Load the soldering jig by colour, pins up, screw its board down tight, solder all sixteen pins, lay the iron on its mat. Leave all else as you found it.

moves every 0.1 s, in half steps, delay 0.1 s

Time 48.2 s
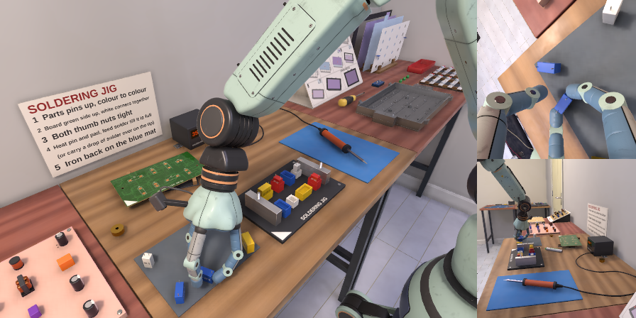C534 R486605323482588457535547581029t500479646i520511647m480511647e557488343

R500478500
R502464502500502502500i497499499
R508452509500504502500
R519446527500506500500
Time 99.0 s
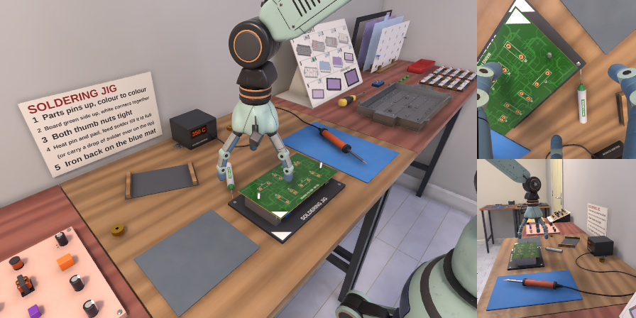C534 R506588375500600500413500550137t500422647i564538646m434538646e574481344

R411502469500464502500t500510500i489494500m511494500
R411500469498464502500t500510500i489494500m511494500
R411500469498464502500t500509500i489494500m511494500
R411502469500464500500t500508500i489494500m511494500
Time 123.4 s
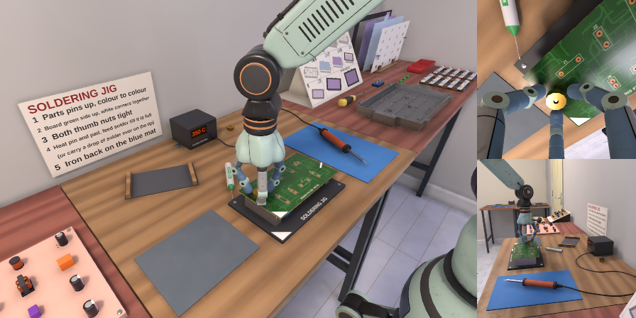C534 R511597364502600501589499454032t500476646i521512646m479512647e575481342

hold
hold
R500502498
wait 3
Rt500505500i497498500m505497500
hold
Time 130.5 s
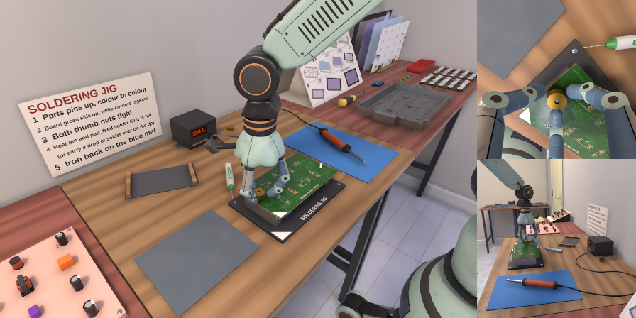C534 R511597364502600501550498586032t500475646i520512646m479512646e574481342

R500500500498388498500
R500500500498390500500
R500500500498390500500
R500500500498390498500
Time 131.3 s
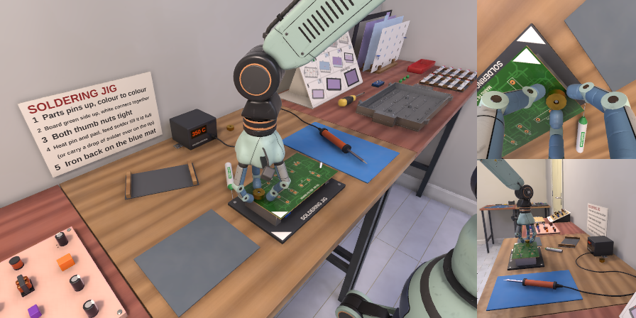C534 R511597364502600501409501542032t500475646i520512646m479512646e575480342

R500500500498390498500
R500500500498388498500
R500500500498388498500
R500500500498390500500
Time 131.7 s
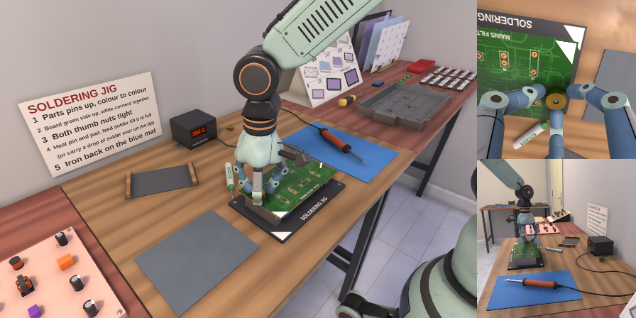C534 R511597364502600501412502452032t500475646i520512646m479512646e574481342

R500500500498390500500
R500500500500390500500
R500500500500390498500
R500500500500390498500
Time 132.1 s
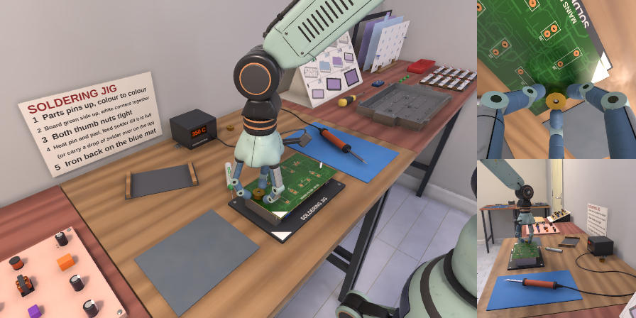C534 R511597364502600501476501403032t500475646i520512646m479512646e574481342

R500500500498390498500
R500500500498390498500
R500500500498388500500
R500500500498396500500
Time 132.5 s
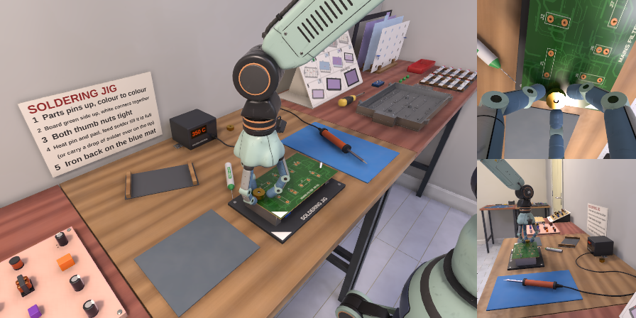C534 R511597364502600501555500416032t500475646i520512646m479512646e574481342

R502500500500434500500
hold
R500500500
hold
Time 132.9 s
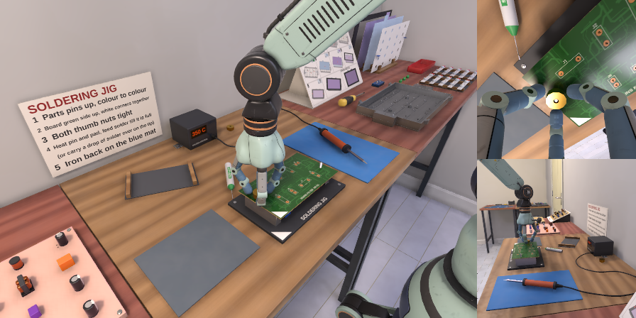C534 R511597364502600501588499453032t500475646i520512646m479512646e575480342

hold
hold
R500502500
hold
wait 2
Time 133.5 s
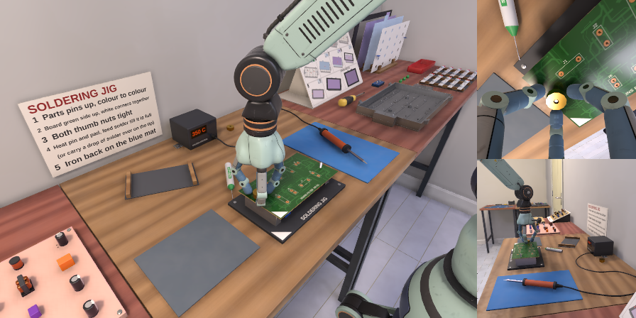C534 R511597364502600501588499453032t500475646i520512646m479512646e574481342

Rt500504500i497498500m504498500
R500502500
Rt500504500i497498500m504498500
Rt500504500i496498500m503498500
Rt500502499i497499499m503498499
Rt500505498i494497497m507496497
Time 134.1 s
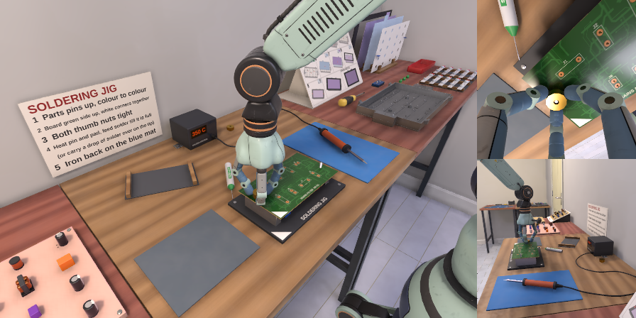C534 R511597364502600501588499453023t500480647i517510646m483509647e574481342

Ri493496496m507496496
Rt500506498i493496497m507496497
R500500500500524500500
R500500500500568500500
R500500500500600500500i494497498m505497498
R500500500502610502500m505496497
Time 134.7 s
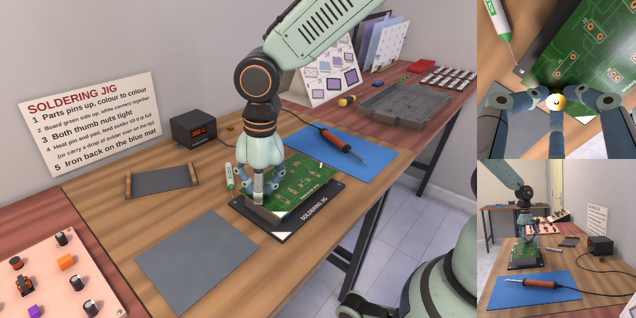C534 R511597364502600501575499434021t500481646i516509646m485509646e574481342

R500500500502612502500i493497497m506495497
R500500500502610500500
R500500500500610500500
R500500500502610502500
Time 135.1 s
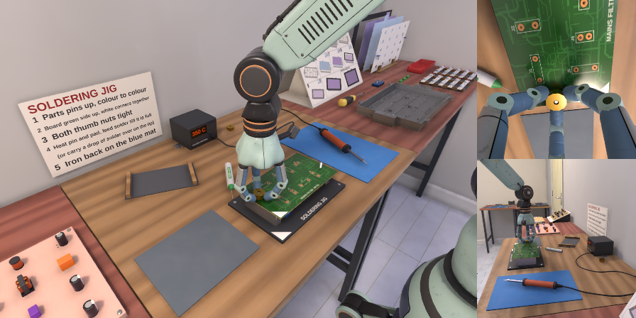C534 R511597364502600501502501400021t500481646i516509646m485509646e574481342

R502498500502612502500
R502498500502612502500
R500500500500612500500
R500500500500610500500
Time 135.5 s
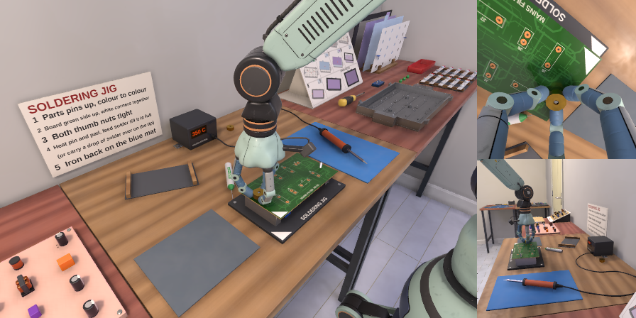C534 R511597364502600501435502424021t500481646i516509646m484509646e574481342

R500500500502610502500
R502500500502610502500
R500498500502612502500
R500500500502612500500
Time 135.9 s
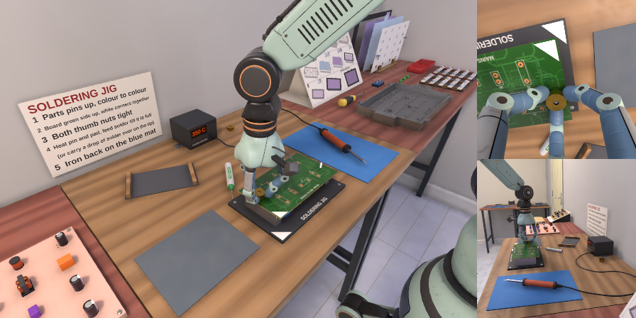C534 R511597364502600501400502506021t500481646i516509646m484509646e574481342

R500500500500612502500
R500498500500612502500
R500498500502610502500
R500500498502610500500
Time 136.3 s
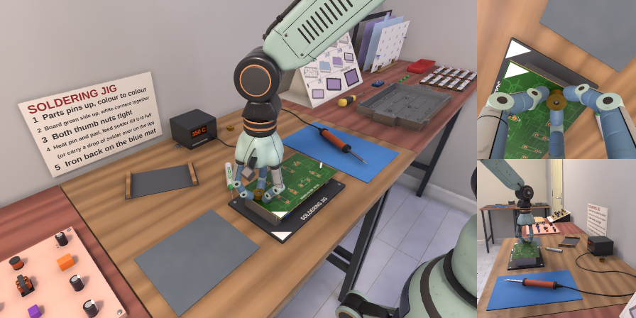C534 R511597364502600501438500579021t500481646i516509646m485509646e574481342

R500500498502612502500
R500498500502610502500
R500498500502610502500
R500500500500610502500
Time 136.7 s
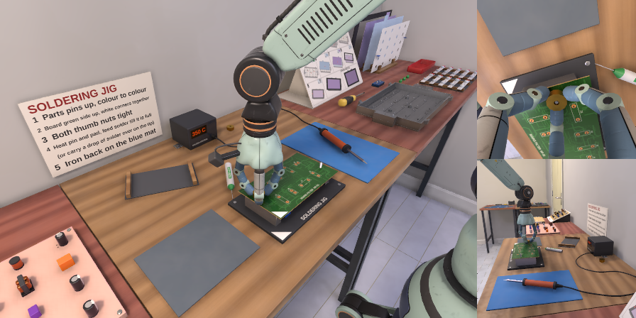C534 R511597364502600501516498599021t500481646i516509646m485509646e574481342

R500498500500610502500
R500498500502612500500m506493496
R500500498502612500500
R500498500502612502500
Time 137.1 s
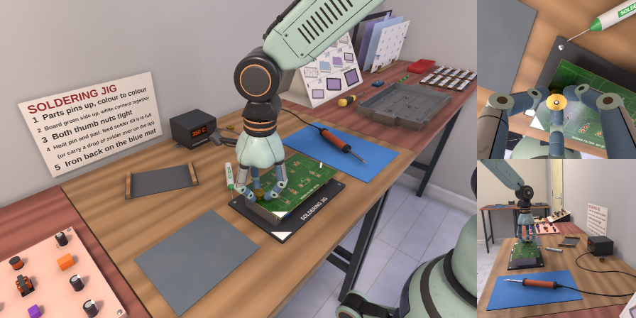C534 R511597364501600501577498564021t500481646i516509646m485509646e574481342

R500498500502586502500
R500498500500542500500
hold
hold
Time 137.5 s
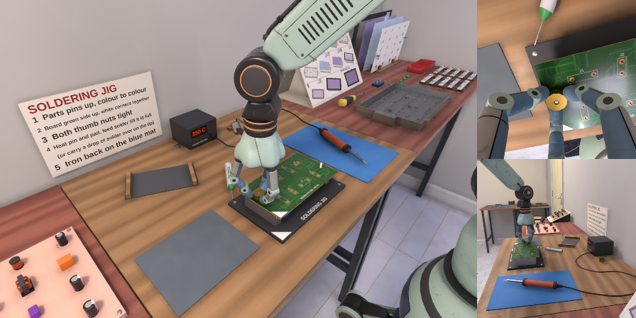C534 R511597364502600501600498500021t500481646i516509646m484509646e574481342

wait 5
Rt500503499i496499499m503498499
Rt500501500i499500500m501500500
Rt500498500i502501500m498501500
Rt500496500i504502500m496502500
hold
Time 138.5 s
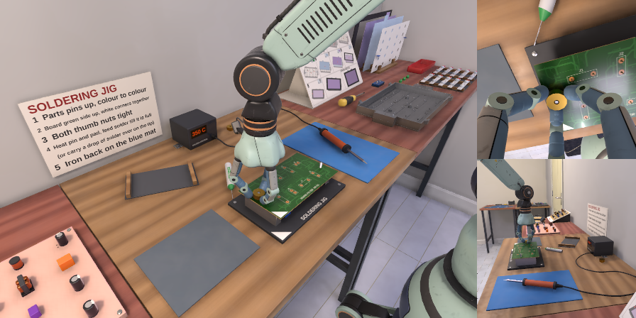C534 R511597364502600501600498498024t500479647i517510646m483510647e574481342

Rm497502500
Rt500499500m498501500
Rt500499500i501501500
Rm499501500
hold
R500500500500476500500
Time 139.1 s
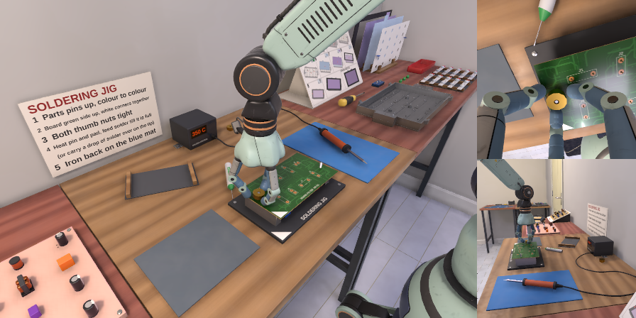C534 R511597364502600501600498498031t500476646i521511646m479512647e574481342

R500500500500432500500
R500500500500400498500
R500500500498390498500
R500500500498390498500
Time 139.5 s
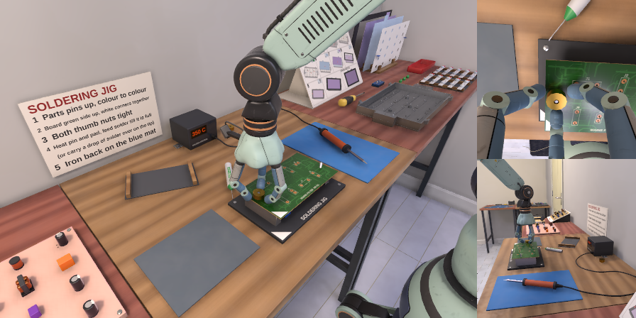C534 R511597364502600501591498541033t500476646i521512646m479512647e574481342

R500500500498388500500
R500500500498388500500
R500500500498388498500
R500500500498390498500
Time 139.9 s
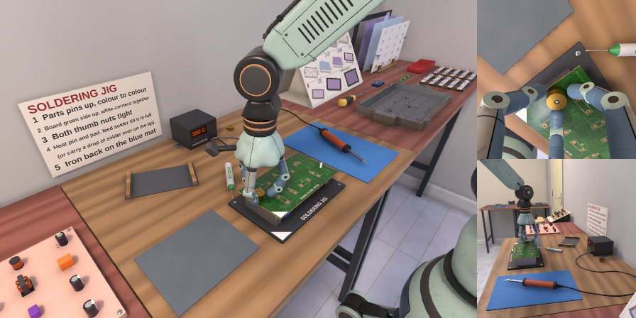C534 R511597364502600501532499595033t500476646i521512646m479512647e574481342

R500500500498390498500
R500500500498388500500
R500500500498390500500
R500500500500390498500
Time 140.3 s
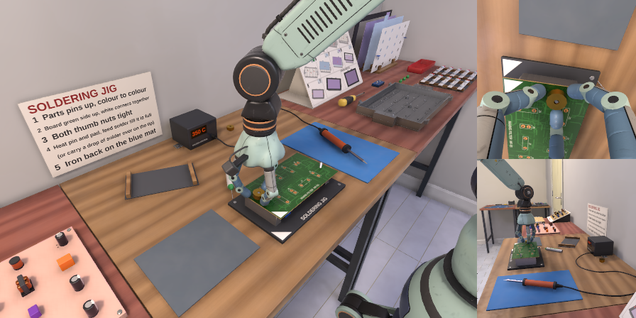C534 R511597364502600501451500587033t500476646i521512646m479512647e574481342

R500500500500390498500
R500500500498390498500
R500500500498390498500
R500500500498388498500
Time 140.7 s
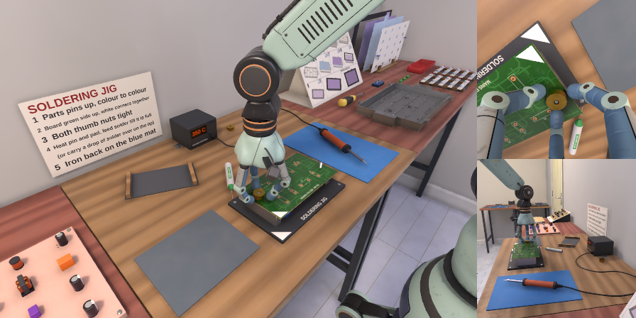C534 R511597364502600501403502523033t500476646i521512646m479512647e574481342

R500500500498390500500
R500500500498390500500
R500500500498388498500
R500500500500388498500
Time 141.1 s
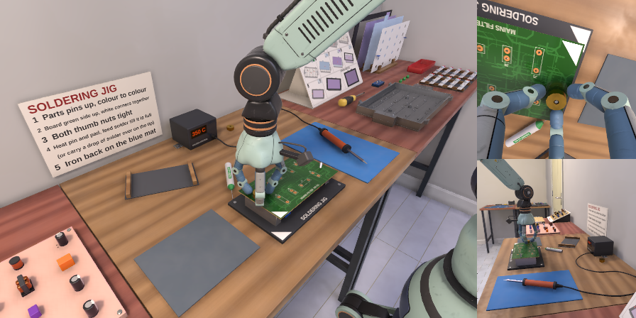C534 R511597364501600501412502453033t500476646i521512646m479512647e574481342

R500500500500388500500
R500500500498390500500
R500500500498390498500
R500500500500390498500
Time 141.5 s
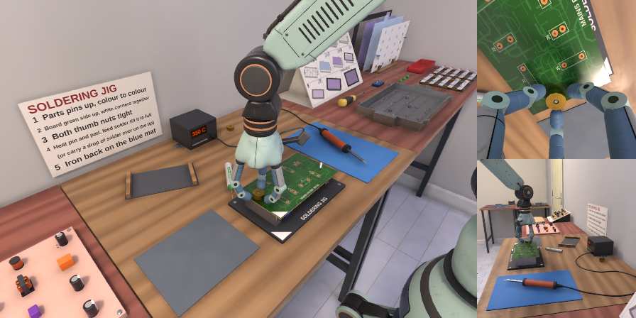C534 R511597364501600501486501401033t500476646i521512646m479512647e574481342

R500500500500388498500
R500500500498390498500
R500500500498390498500
R500500500498414500500
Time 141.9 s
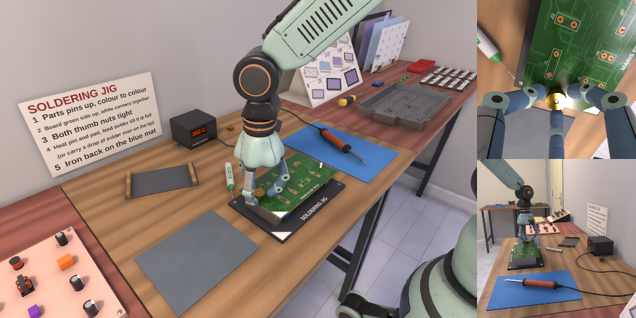C534 R511597364502600501563500423033t500476647i521512646m479512647e574481342

R500500500498458500500
hold
R500500500
hold
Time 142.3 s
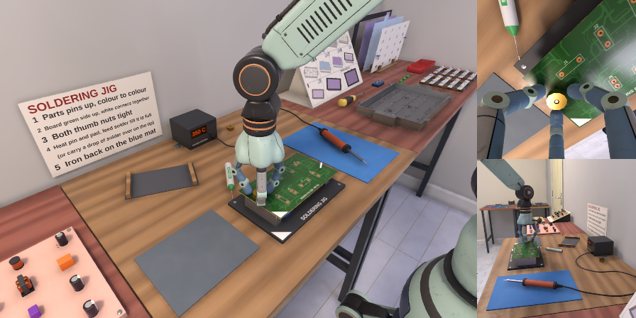C534 R511597364502600501588499453033t500476646i521512646m479512647e574481342

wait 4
R502502500t500505500i496498500m504497500
R502504500
Rt500505500i496498500m504497500
R500500500502508500500t500501500i496498500m505498500
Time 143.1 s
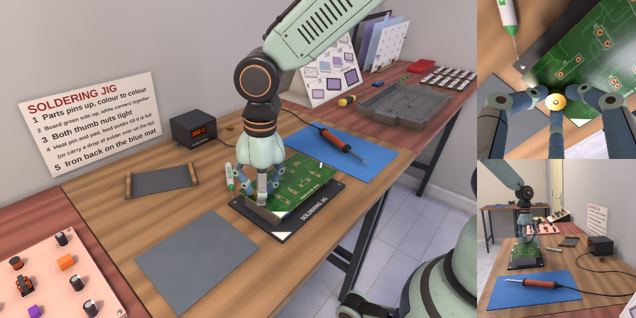C534 R511598364502600501588499453025t500480647i518510646m482510647e574481343

R500500500502544500500t500499500i496498500m505498500
R500502500502586502500i496498500m501500500
R500502500502606502500t500504498i497498498m503497498
R500502500500610502500t500511496i490495495m508491495
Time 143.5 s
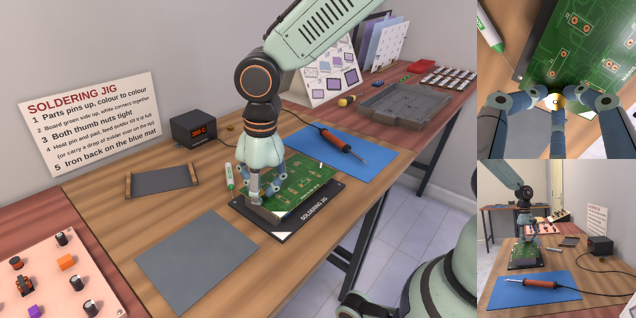C534 R511597364502600501561500421023t500479647i516508647m485511647e574481342

R498502500500610502500t500515494i484492491m514487491
R498500500502610500500t500515493i483491490m515487490
R500500500502610500500m515486490
R500500502502608502500
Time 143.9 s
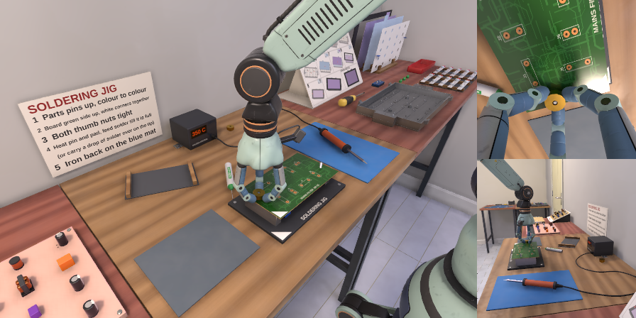C534 R511598364502600501483501401019t500481646i514508646m487511646e574481342

R500500502502608502500t500512494i486492492m512486492
R500500502502610500500t500514494i484491491m513485491
R502500502500610500500
R502500502500610502500
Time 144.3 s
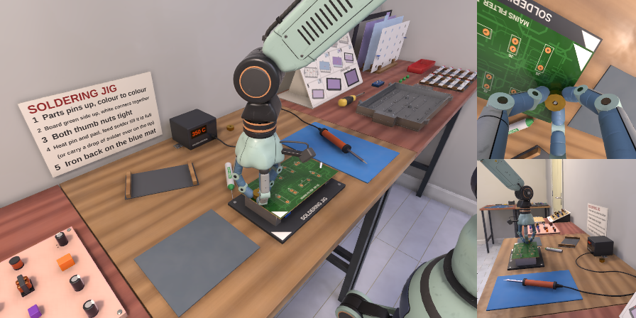C534 R511598364502600501417502444019t500482646i514508646m487511646e574481342

R502500502502610500500
R502500502502610500500
R502500500502610500500m513484490
R504500499502608502500
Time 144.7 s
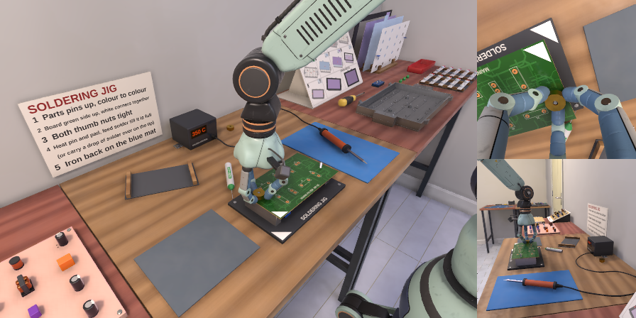C534 R511598364502600501401502513019t500482646i514509646m486511646e574481342

R504500499502610502500
R504500499500610500500
R504500499500610500500
R504500499502610502500m513483490
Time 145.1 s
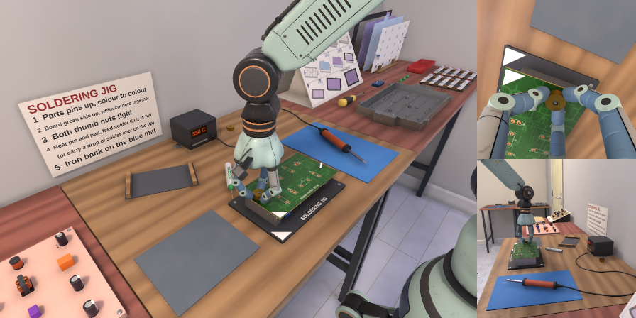C534 R511598364502600501450500587019t500482646i515508646m487511646e574481343

R504500497502610502500i483493490m511481490
R502500498502608500500
R502500498502598500500i481494490m509479490
R502500498502592502500
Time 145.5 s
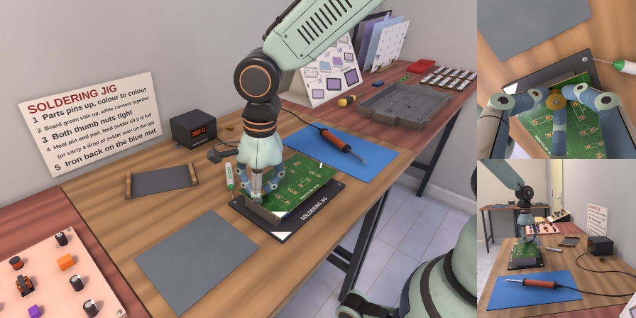C534 R511598364502600501527499596019t500482646i516506646m489512646e574481343

R500500498502586502500i480497490m508478490
R500500498500580500500
R498500498500552500500t501514493i478501490
Ri477501490m512485491
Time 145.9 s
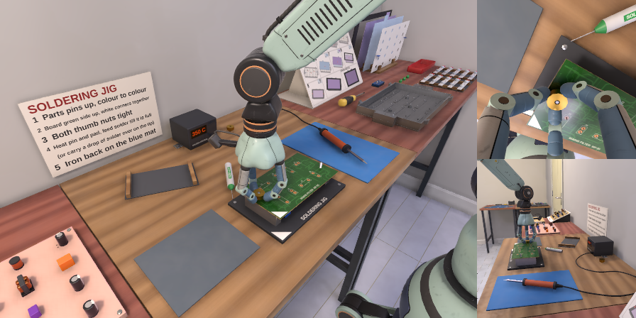C534 R511598364502600501573498569019t500482646i518504646m485507646e574481342

R502498500
hold
R502500500500504500500
R502500500500522500500t501512494i477501490m514485490
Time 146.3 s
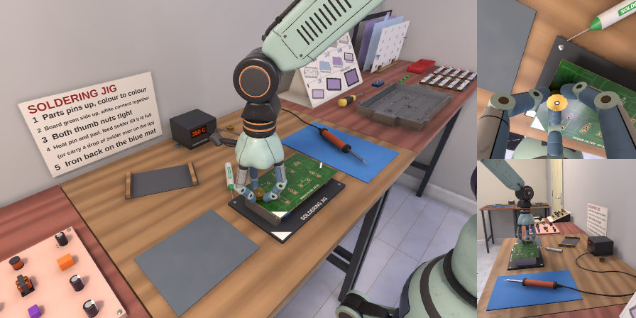C534 R511598364502600501578498562019t500483646i517505646m484507646e574481343

R502498500502542500500
R502498500502550500500t501512494i476503490m514485490
R502500500500548502500
R502500500500532502500
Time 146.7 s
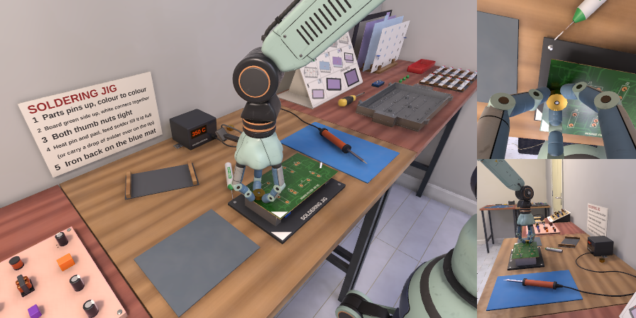C534 R511598364502600501593498537019t500483646i517505646m484508646e574481343

hold
hold
R502500498500522500500
R502500498500544500500
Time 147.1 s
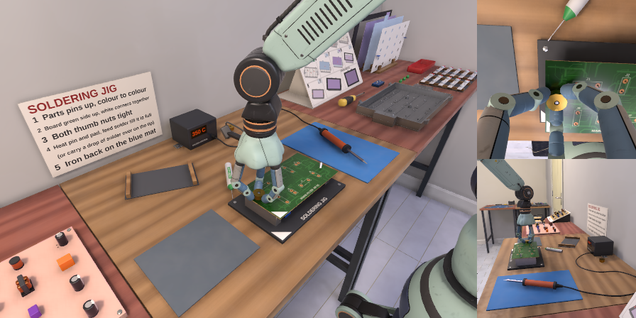C534 R511598364501600501596498527019t500483646i517504646m485509646e574481342

R502500500502552500500
R502500500502550500500t501511495i475505490m511480490
R504500499500532500500
R506500499500514500500t501511495m514482489
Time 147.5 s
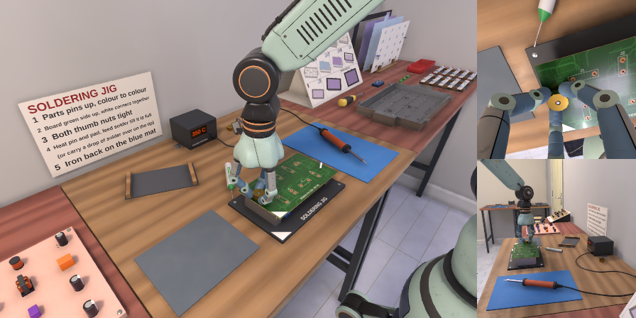C534 R511598364502600501600499496019t500484645i518501645m484508646e574481342

Rt501510495m517489490
hold
Rt501507497i481502493m513492493
Rt500503499i494500498m504497498
Rt500499500i501501500m499500500
Rt500497500i502503500m497501500
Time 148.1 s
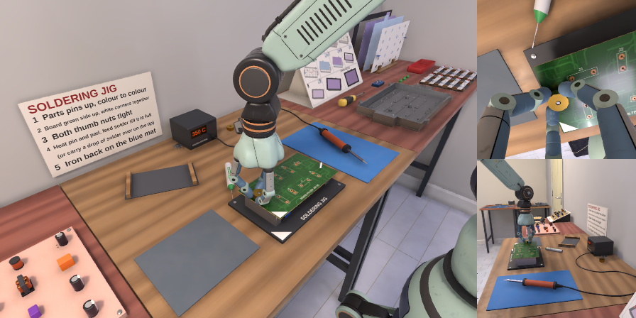C534 R511598364501600501600499491019t500483646i519500645m483503646e574481342

Rt500496499i503505500m495503500
Rt500493499i505507500m494507500
Rt500493500i503510501m496507501
Rt500495501i501508501m499506501
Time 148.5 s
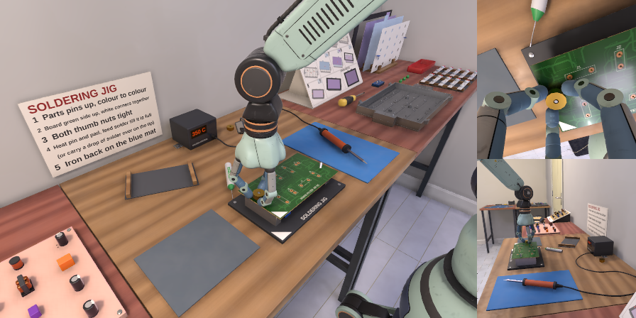C534 R511598364502600501600499490027t500479646i522503645m480505646e574481342

Rt500499501i499505501
Ri499502500m500503500
R498498500i499501500
R498484500m500502500
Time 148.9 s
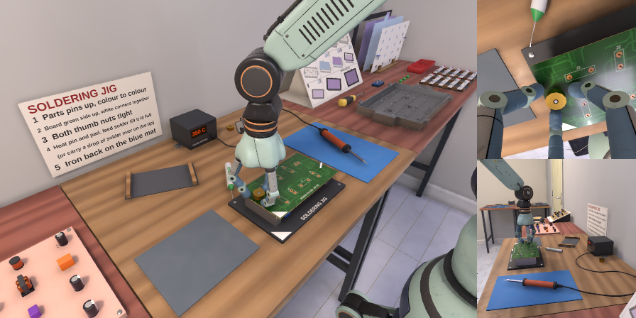C534 R511598364502600501599498490036t500474646i523512646m478512646e574481342

R499470504500498500500
R499464516500486500500
R496466531500474498500
R492474544500466498500
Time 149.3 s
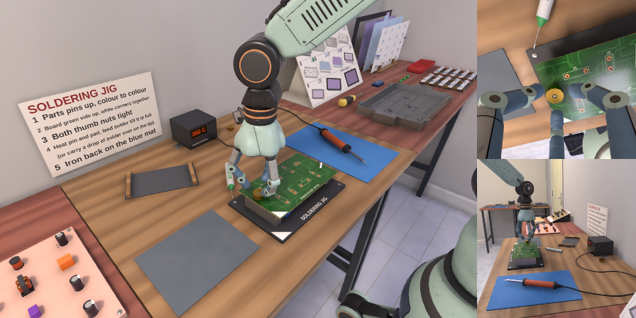C534 R511591366501600501600499497036t500474646i523513646m478514646e577480342

R490484557502464498500m500499500
R490490567502464500500
R487496575500464500500
R487500575502464500500
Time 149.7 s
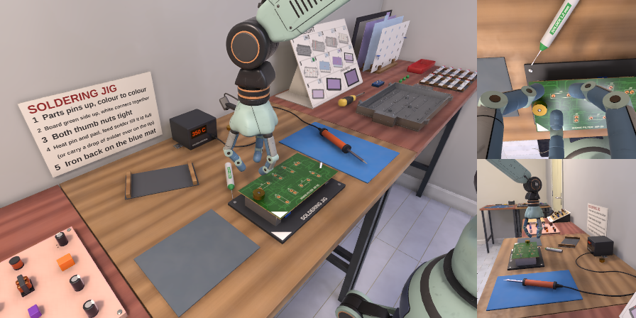C534 R509588377502600502598497520036t500474646i523513646m478513646e574481344

R487500572502462500500
R488500569502460500500
R488500571502462500500
R488500571502462500500
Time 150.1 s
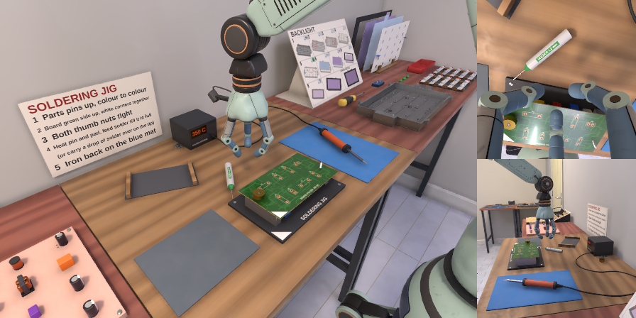C534 R506588395502600503586497550036t500474646i523513646m478513646e569485350

R488500571502462500500
R488502569504462499500
R488502569504462499500
R488500569502462500500
